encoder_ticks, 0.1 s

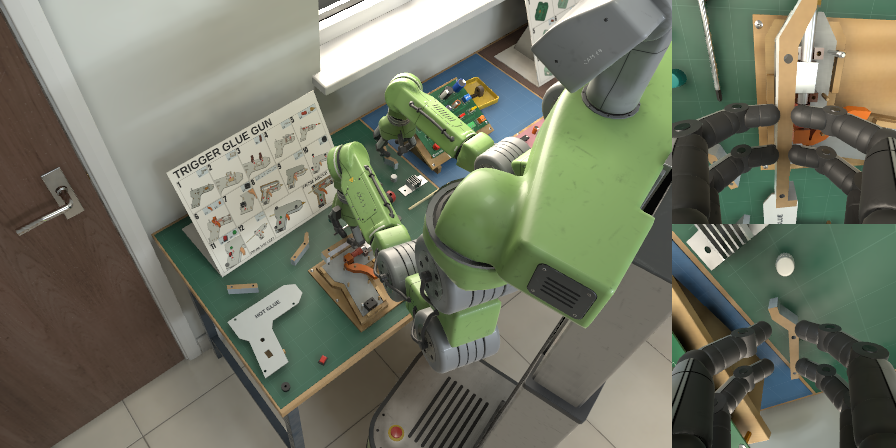R joints 13 -13 59 48 23 -100 -28, 525 -339 821, 16 -17 -97, 70 71 -1, 18, tips 19 -17 147, 18 17 147, -18 18 146, -18 -17 146. L joints -32 -8 65 33 40 -116 57, 434 -34 820, -8 3 -100, -96 25 9, 7, tips 18 12 130, 18 -11 130, -18 -11 130, -18 12 131. Torso joints 749. Base. Camera -36 635 2009, 36 -46 -81, -79 -61 0
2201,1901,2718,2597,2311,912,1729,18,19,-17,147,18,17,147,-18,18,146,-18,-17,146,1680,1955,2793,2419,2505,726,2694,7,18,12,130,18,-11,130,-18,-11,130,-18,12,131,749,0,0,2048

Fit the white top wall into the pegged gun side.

2200,1901,2717,2597,2309,914,1728,18,19,-17,147,18,17,147,-18,18,146,-18,-18,146,1680,1955,2792,2419,2505,726,2693,0,18,7,127,18,-1,124,-18,1,123,-18,1,125,749,0,0,2048
